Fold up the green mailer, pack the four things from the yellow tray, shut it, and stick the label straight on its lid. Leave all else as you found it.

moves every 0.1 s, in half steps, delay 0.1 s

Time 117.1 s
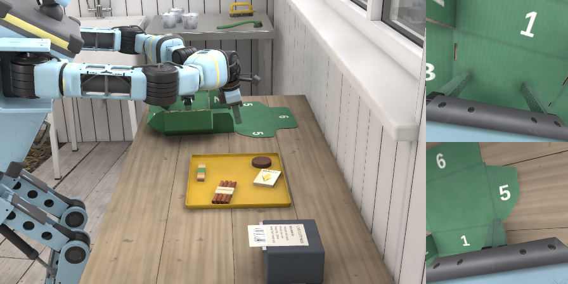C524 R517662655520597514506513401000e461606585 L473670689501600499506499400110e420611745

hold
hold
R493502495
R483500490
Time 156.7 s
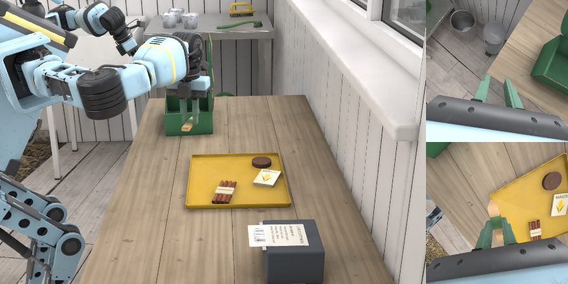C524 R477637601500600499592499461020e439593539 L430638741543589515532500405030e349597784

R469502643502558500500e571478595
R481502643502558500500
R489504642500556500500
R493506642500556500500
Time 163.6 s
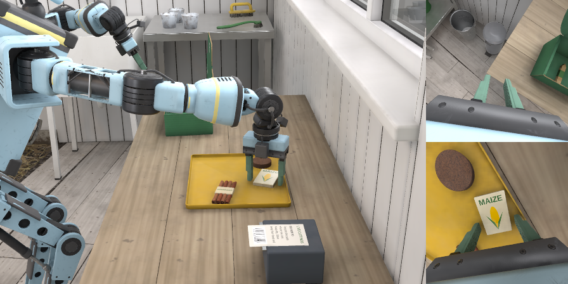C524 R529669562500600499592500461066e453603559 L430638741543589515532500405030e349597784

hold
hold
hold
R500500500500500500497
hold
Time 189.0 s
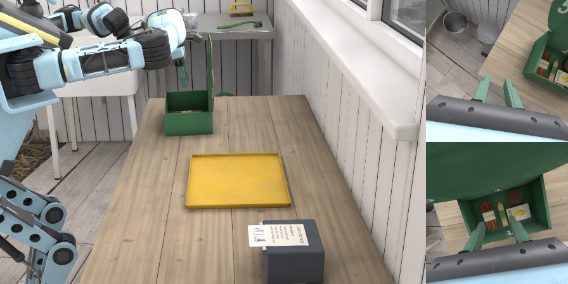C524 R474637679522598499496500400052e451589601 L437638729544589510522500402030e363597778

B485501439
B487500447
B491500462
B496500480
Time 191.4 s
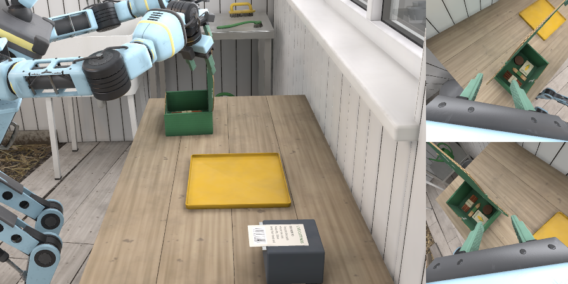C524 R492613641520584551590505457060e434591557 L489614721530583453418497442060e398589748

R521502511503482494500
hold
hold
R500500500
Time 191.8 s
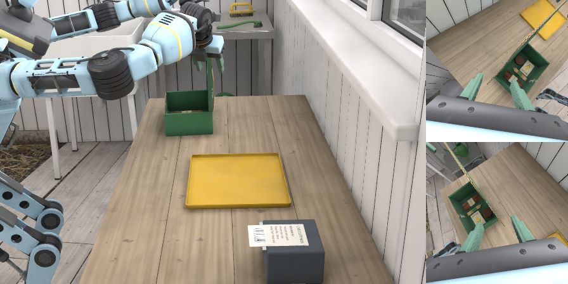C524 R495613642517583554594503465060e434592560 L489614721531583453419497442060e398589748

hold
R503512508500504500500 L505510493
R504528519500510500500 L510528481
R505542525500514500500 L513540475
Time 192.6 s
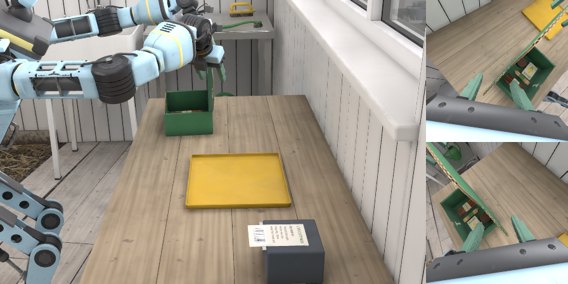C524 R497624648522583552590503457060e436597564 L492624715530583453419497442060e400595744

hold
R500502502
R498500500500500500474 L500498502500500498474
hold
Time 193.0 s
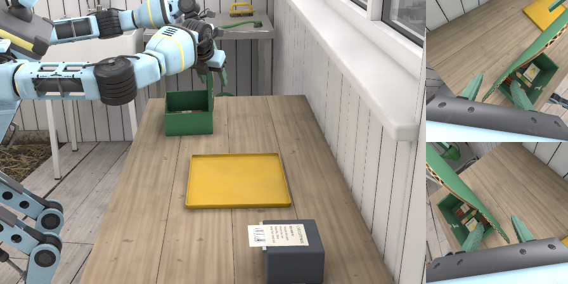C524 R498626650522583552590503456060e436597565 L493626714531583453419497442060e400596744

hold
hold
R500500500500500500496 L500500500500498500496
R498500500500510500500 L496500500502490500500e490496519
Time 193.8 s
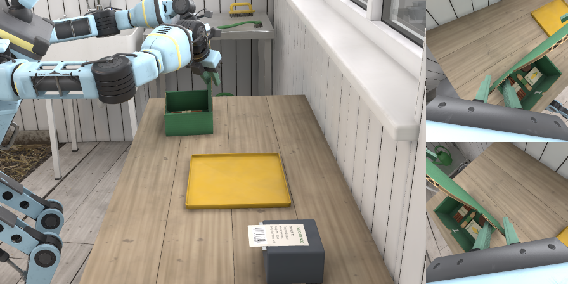C524 R496626649532583546580502440024e435594562 L491626714539583460430498428024e395596753

R488500501500538500495 L488500497500464500496
R488500503500538500500 L487500494500464500500
R487500505498538500496 L487500494500464500496
R487498507498538502500 L489498491500464500500e493484509
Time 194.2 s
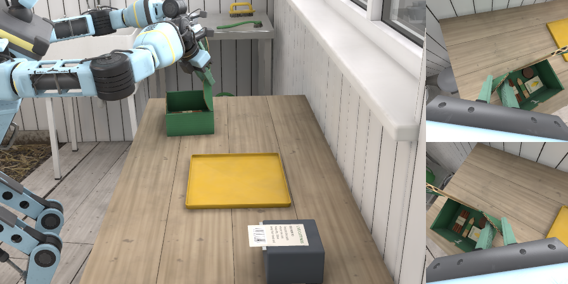C524 R493626650544583535560502420017e435592563 L488626714548583472451499413017e391595758

R487498509500538502495e503482525 L491498491502464500495
R487500511500536500500e503482527 L489500489502466500500
R489500511498536500497 L491500489500464500497
R488502513498538500500 L491502487500464500500
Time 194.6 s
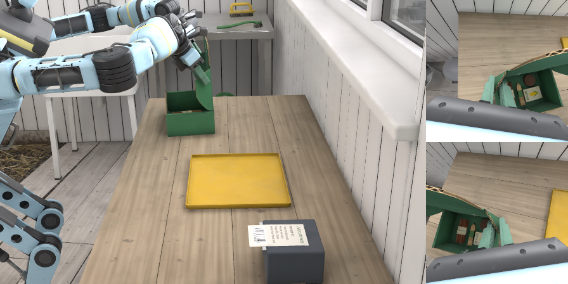C524 R490625651551583521537501407010e436589569 L486626712554583486475500403011e391592758

R492498513500538500497 L493498487500464500497
R492500515500538500500 L494498483500466500500
R495500511498538500503 L496500485502464500500
R495500511498526500500 L499500488500474500500
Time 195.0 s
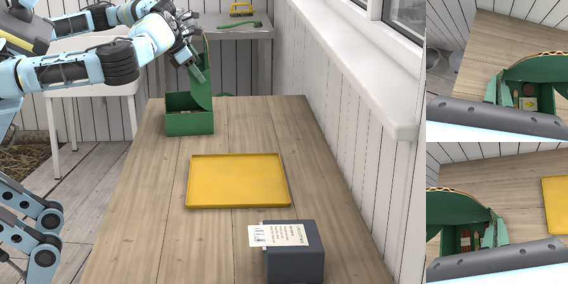C524 R489625654555583505509500400005e437588579 L485626709555583501502500400006e394590754

R497500508500512500500 L501498492500488500500
L500498498
hold
R500500500500500500500 L500500500
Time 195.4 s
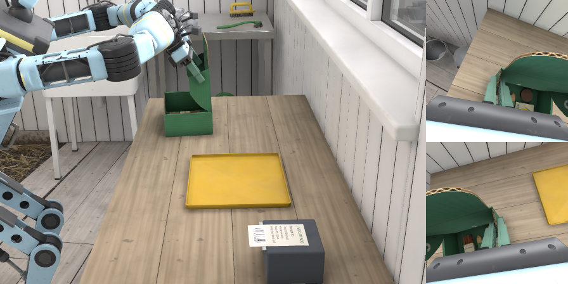C524 R488625655555583500500500400006e437587581 L485626708555583506511501401006e394590753

hold
R500500502
R500502504500498502500
hold
hold
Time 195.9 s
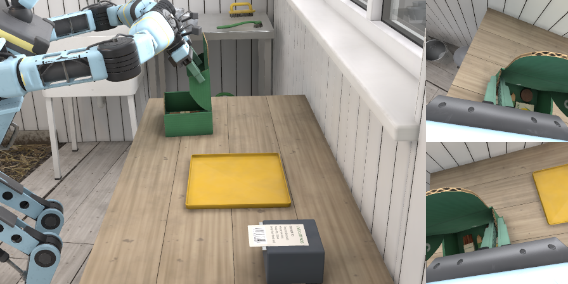C524 R488625655555584500500500400006e437588582 L485626708555583506511500401006e394590753

R500500502500500500497 L500500498500500500497
hold
hold
hold
R494504503500498496500 L494502497500500496500
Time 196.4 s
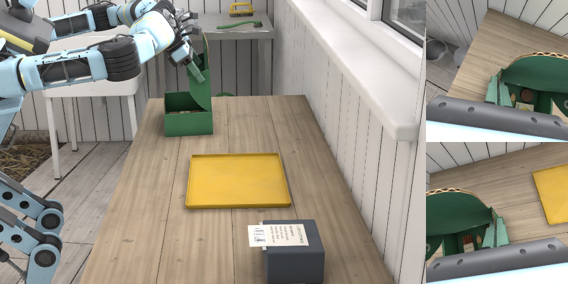C524 R488625655555584499499500400002e437588582 L485626708555583506511500401002e394590753

R480508502502498484506 L480508496500500484506
R466514500503498474500 L466514496501502474500
R460520501501498472500 L460522495501502474500
R462526502501498474500 L462528496501502474500
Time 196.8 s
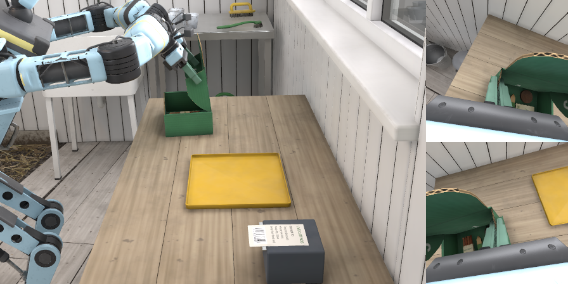C524 R484627654567575501500501400002e437589578 L480627708567574507511499401003e388594761

R466530500501498476500 L466534494501502474500
R468534500501498476500e502518502 L468538494501500476500
R470538500501498474500e501518506 L470544495501500476500e475536521
R474542501501498474500e501520510 L474546495501502476500
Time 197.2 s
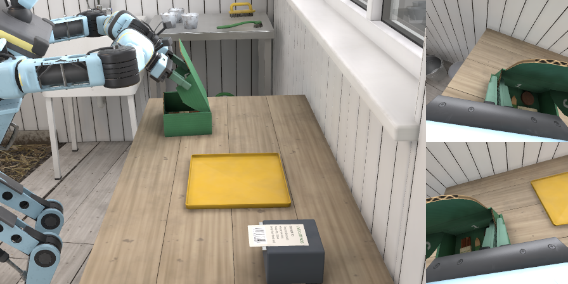C524 R476631654581558502500503400003e437593577 L473631708581558508511497401003e382601767

R477542503501498474500e502528514 L478548495503502476500
R479546504501500476500e502534520 L480552496503502476500
R482544502501500476500 L484552496501502476500
R486540502501498474500 L486548496501502474500
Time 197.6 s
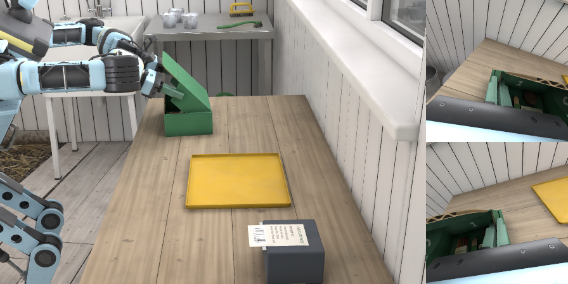C524 R471639654591540503501505400003e437599580 L468639707592540507510496401003e377611770

R488544503499498472500 L488554497503502474500
R492532503500500482500 L493542495502502486500
R500504504499500510500e500496502 L500514496499502512500
R505476505496500532500e502468482 L508486497498500534500
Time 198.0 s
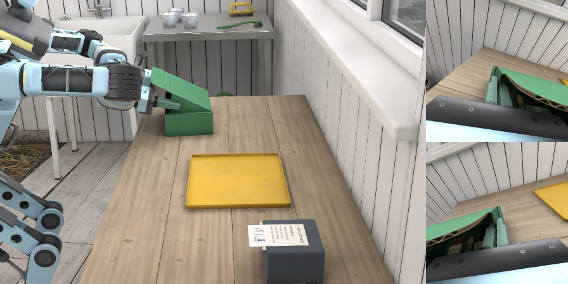C524 R469646654597526504502505400003e437604583 L465646707597525507508495400003e375617770

R512466503495498540500e501460476 L510472497499500542500
R514466504498498538500e501462476 L512472497499500540500
R516466504498500538500 L516472498497500540500
R514470504496500532500 L512476497498500534500e524450487
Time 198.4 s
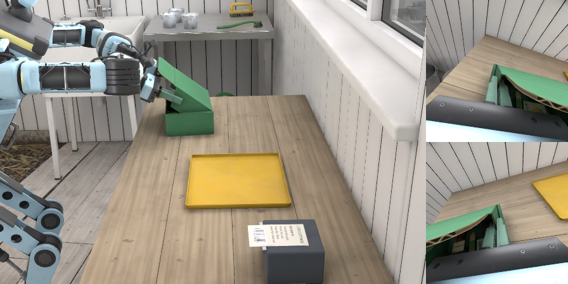C524 R472640654585552503501504400003e437596578 L468640708585552506510496401003e380605769

R508482503498498518500 L506486497500500518500
hold
hold
R500498504500500500517 L500500498500502500517
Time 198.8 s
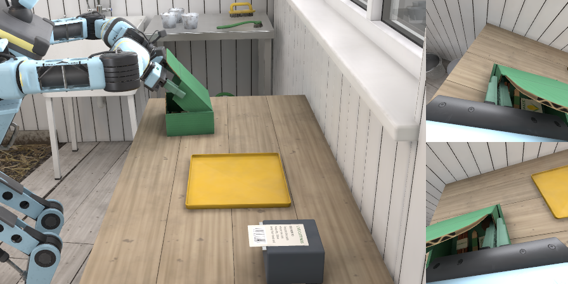C524 R473637654579561503501504400002e437594577 L469637708579561506510497401003e381601768

hold
hold
L500502500
R498500498 L498500500
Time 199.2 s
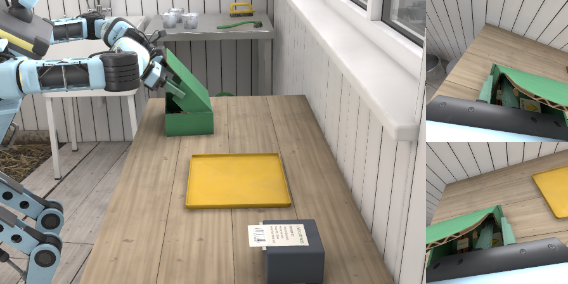C524 R473636654579562503501504400019e437594577 L469637707579561505509497400020e381601767

R476482495 L478484499
R449462492 L452460498
R441466469502498504500e498480470 L439440505512516501500
R451490438503496510540e494490435 L444430516526536503500e443446538
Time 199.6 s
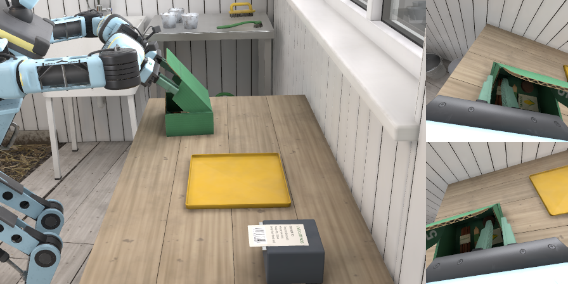C524 R464631652578562504502504400019e437591574 L461629707579561504505500400020e377597771

R475518421509494527540e484510393 L453426527534548506500e431442540
R495540421517490546540e471524370 L460418532536552506500e427448536
R518562446521486559540e467538387 L471420525536552506500e443458523
R539566476523486559526e474540428 L482410512536552504535e467456508
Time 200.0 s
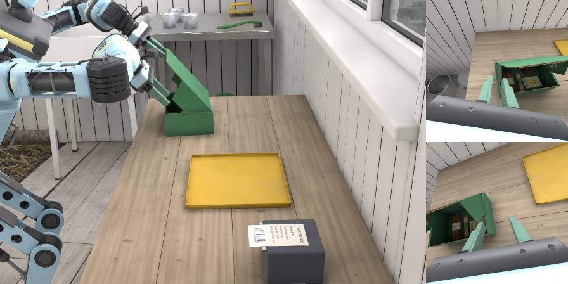C524 R462638637556581517506516402068e432596551 L452612713576564491468525408020e363586779

R547564497523486559500 L502420486538554506500e503456490
R541554507523486557500 L519434458538554506500e538454470
R525532507516490538500 L526458433538554504500e557460458
R510512503506496515500 L523480422538552504500e562466453
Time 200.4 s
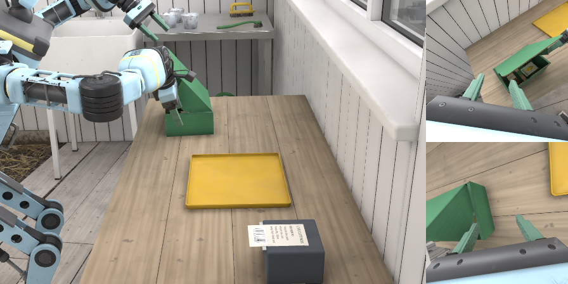C524 R471650637519592534505534406080e430603548 L455598703567572480433547442055e369577774

L517496421538552504500e562474449
L515504425536552504500e556480450
L514508431534550504500e550480450
L513508439532544504500
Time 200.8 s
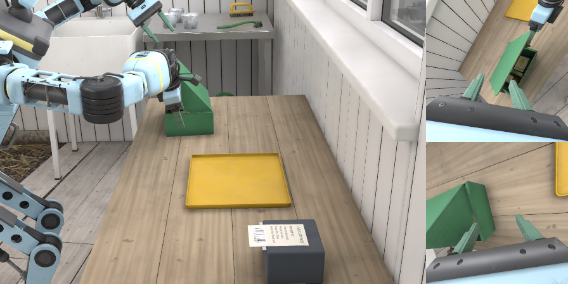C524 R471650637519592534505534406080e430603548 L458598689557579477418553479055e381572762

L510506447520530502500
L507506455
L505504472
hold
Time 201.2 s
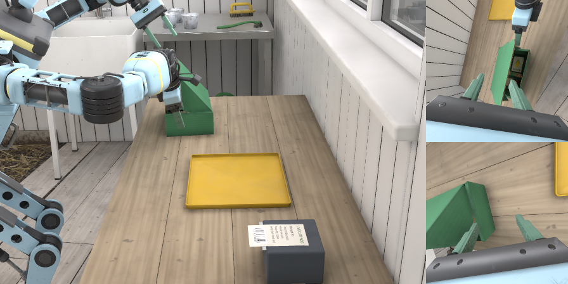C524 R471650637519592534505534406080e430603548 L460600680553581477416554496055e387570755

hold
hold
hold
R501512508 L490514499501500494500
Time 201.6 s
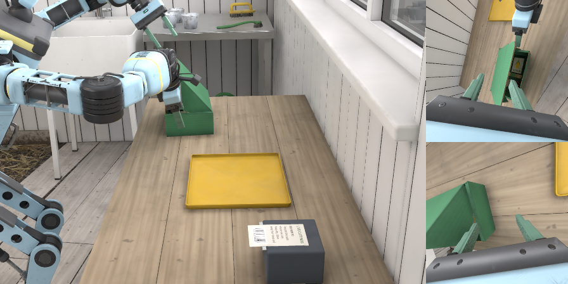C524 R471650637519592534505534406080e430603548 L460600680553581477416554495055e387570755

R502522518500498500500 L480530496501498488500
R500526518 L480540498502498486500
R501522510500498500500 L488542497502498486475e494516513
R500520502 L504542498501498490500e499514508
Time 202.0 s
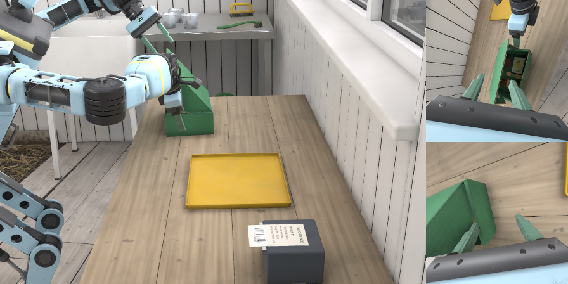C524 R471654640519592535506534406080e431605550 L456607679561576478421562495049e386573759

R500518498 L518536500501500492500
R500524498 L526532503
R500532496 L526530503
R500538496 L520522502
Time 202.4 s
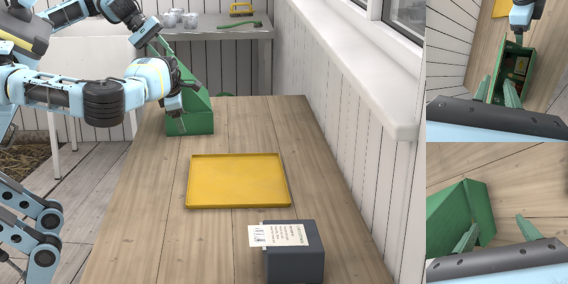C524 R471655640519591538507537407080e431606549 L460614679564574479424564495030e387577758

R500542496 L512514501500498500470
R501544494 L508506501
hold
hold
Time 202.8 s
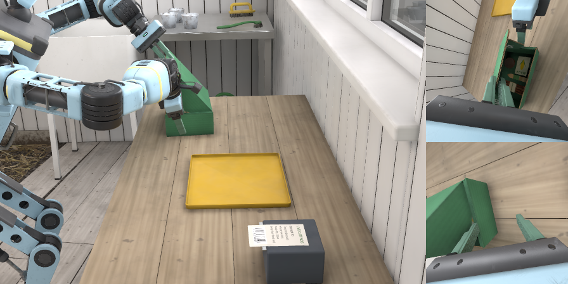C524 R471655641519589541507540409081e430607548 L462616679564574479424565494002e388578758

R501542494486500502500 L506502503500500500500
L506504503501500488500
L504506502501500476500
L504506502502500470500
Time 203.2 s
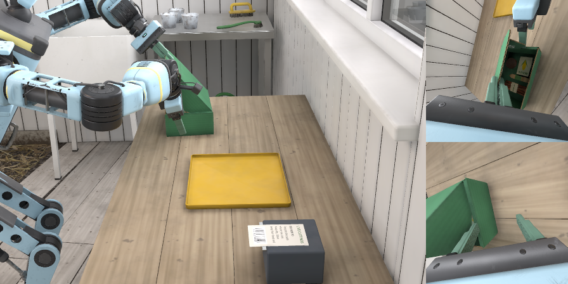C524 R471655641519589541508541409081e430608548 L461616679571568480430571495002e387579759

L506506503502500468500
L508506503502500466500
L508506503502500466500e497528510
L508508503502500464500
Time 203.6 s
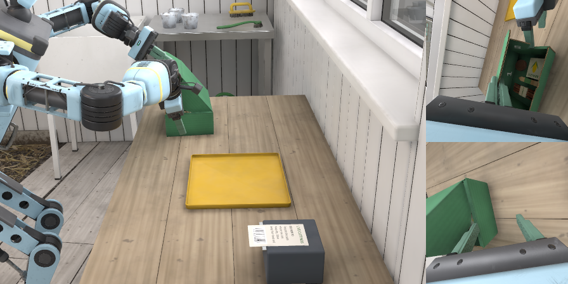C524 R471655641519589541508541409081e430608548 L461617679584550481448586496002e386585762

L508510503502500464500
L506512503504500462500
L504514502505500460500
L504516502503500460500
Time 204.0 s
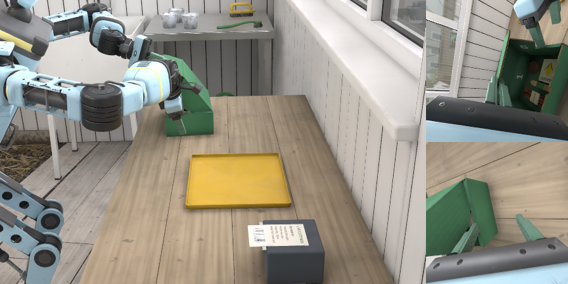C524 R471655641519589541508541409081e430608548 L461619679595525481474596498002e386596763

L506514503503500460500
L506514503504502462500e496552500
L506512503504500468500e498540498
L508502503500500500500e500496502
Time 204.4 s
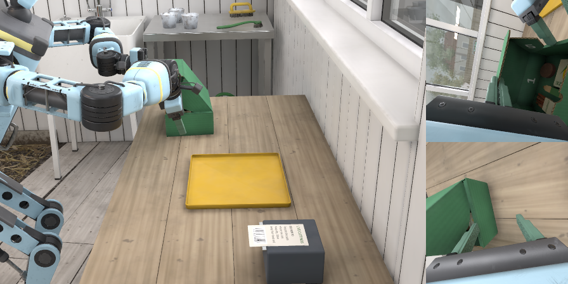C524 R471655641519589541508541409081e430608548 L461621679598499482500600500002e386607763

L512488503498500534500e501442506
L514482504496500552500
L514482504496500554500
L514484504496500554500
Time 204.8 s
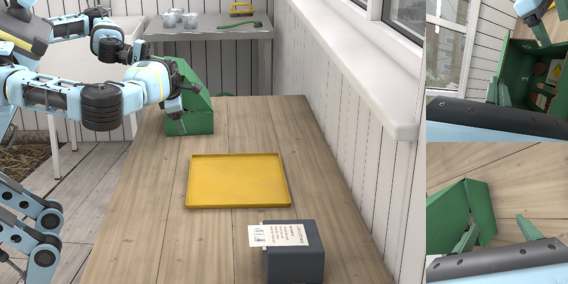C524 R471655641519589541508541409081e430608548 L462618679593531481468595498002e386592763

L514486504496500550533
L510492503496500532500
hold
hold
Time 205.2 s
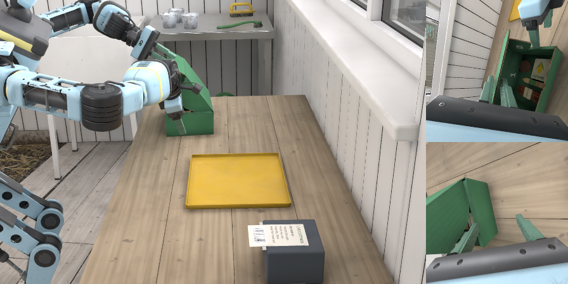C524 R471655641519589541508541409081e430608548 L463615679583552480447584496030e386583761

hold
L504502500
L500500500
L484490500
L468476496500498502540e490472503
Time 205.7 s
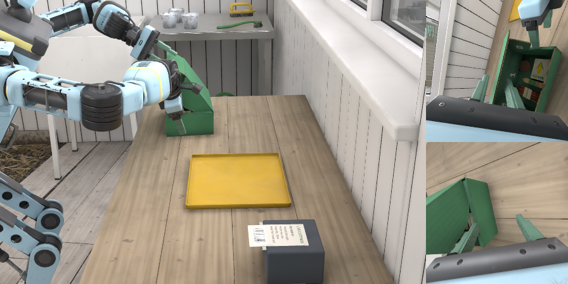C524 R471655641519589541508541409081e430608548 L462615679583551480447585496035e386583762

L473462491493486507540
L488454484486472514540
L512456481479458524538
L528460481475450527500
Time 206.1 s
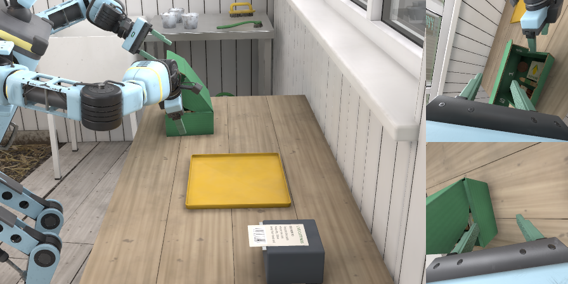C524 R471655641519589541508541409081e430608548 L457606677582556488443580482076e389575755

L530470483472446529500
L524478487475450527500e532472433
L515488492484468516500
hold
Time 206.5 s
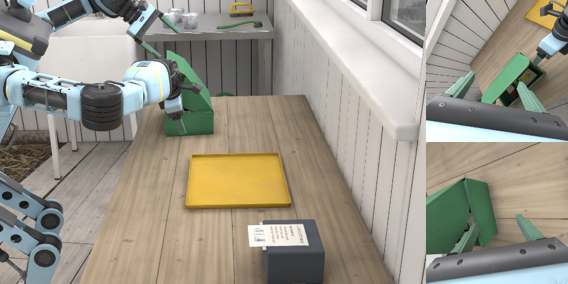C524 R471655641519589541508541409081e430608548 L462599673570571504441561447093e396569742

hold
hold
hold
hold
L508504503
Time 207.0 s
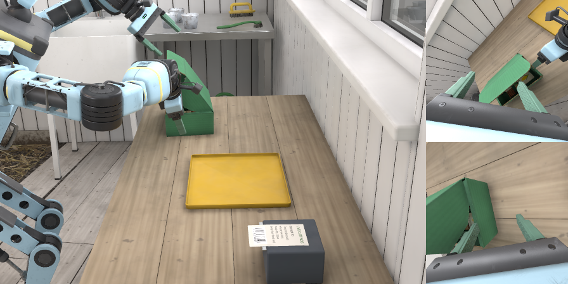C524 R471655641519589541508541409081e430608548 L462599673570571505442561445093e396569742

L512504503
hold
hold
hold
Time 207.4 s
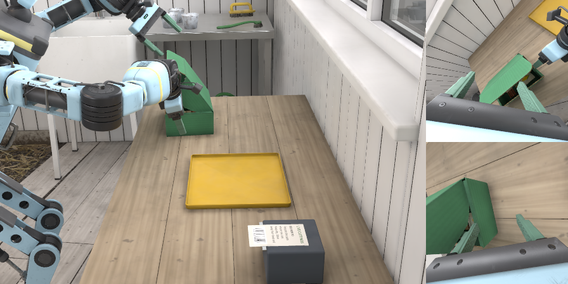C524 R471655641519589541508541409081e430608548 L463599674570571505442561446093e396569742

L500504500
L498504500500500498500
hold
hold
L504502500
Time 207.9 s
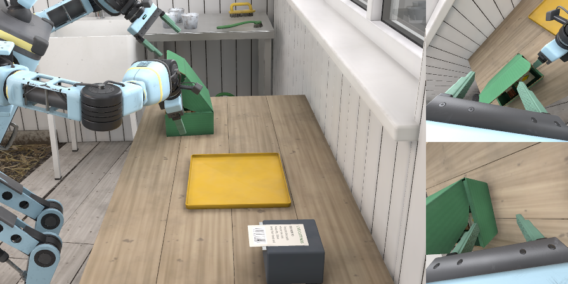C524 R471655641519589541508541409081e430608548 L462599673571571505443561446093e396569742

hold
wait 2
L516512502
L526522503
L528524503
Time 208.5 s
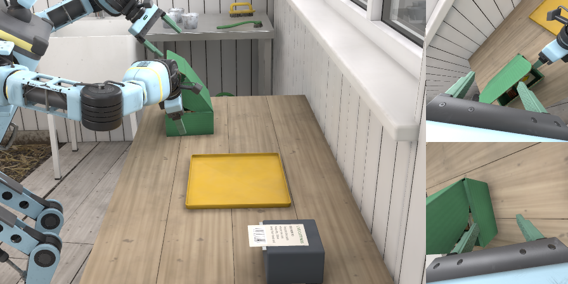C524 R471655641519589541508541409081e430608548 L464601673570571505443561446093e397571742

L522520503
L514518502
L508518501
L502526500500500504500
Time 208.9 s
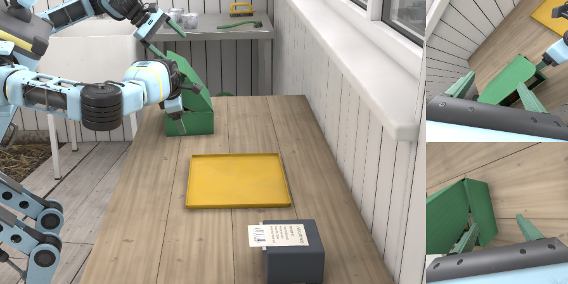C524 R471655641519589541508541409081e430608548 L466604674570571505442561446093e397573742

L494538499499498508500
L494550499498498514500e504510498
L496558500500500518500e506516497
L502558500500500518500e509520495
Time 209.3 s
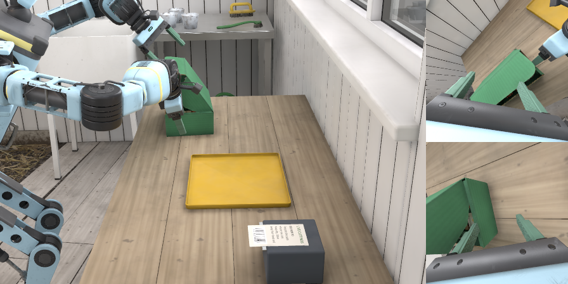C524 R471655641519589541508541409081e430608548 L464613674564577505437555445093e398575742

L508562501498500520500
L516558502498500520500
L522558501500500520500
L528550501500498518500
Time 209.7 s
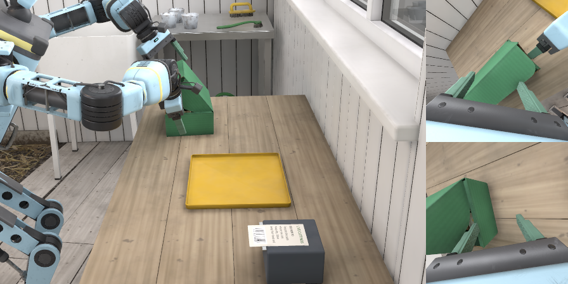C524 R471655641519589541508541409081e430608548 L466624674551586504429545445093e401581739

L530542504498498518500
L534536504498500518500
L532530504498500518481
L518522502498498516500
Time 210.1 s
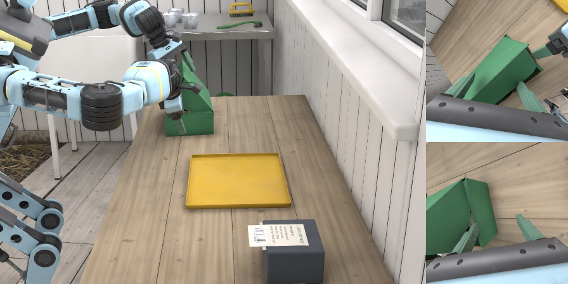C524 R471655641519589541508541409081e430608548 L471631674539592502424533444084e404585734

L500514502501498512500
L490522501502500504500
L486532500501500494500
L488536503501498490500
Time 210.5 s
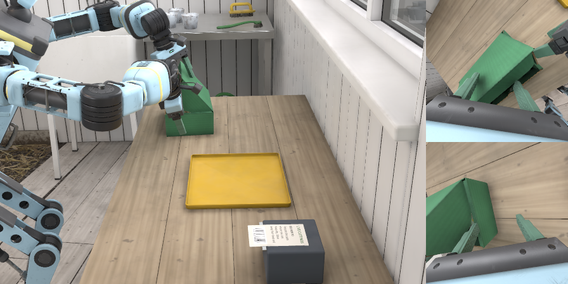C524 R471655641519589541508541409081e430608548 L469635674536593503423531445075e404587735

L492530501501498492500e494506515
L498520502e497502508
L504510502498500498500e497498506
Le497500506
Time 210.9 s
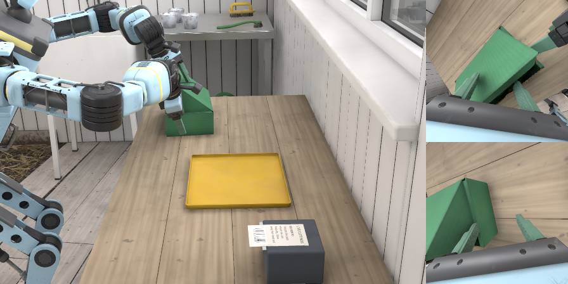C524 R471655641519589541508541409081e430608548 L467638674540592503424535445075e403588737

L506506503
L504508502500498500500
L502518502501498494500
L500528502501498488500
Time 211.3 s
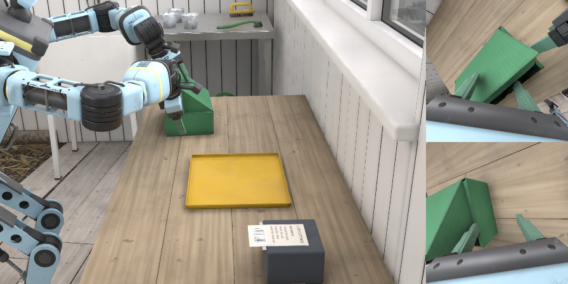C524 R471655641519589541508541409081e430608548 L467639674542591503425536444075e403588737

L496532502501500490500
L496532502499500494500
L496528502498498502500
L496524502497498510503
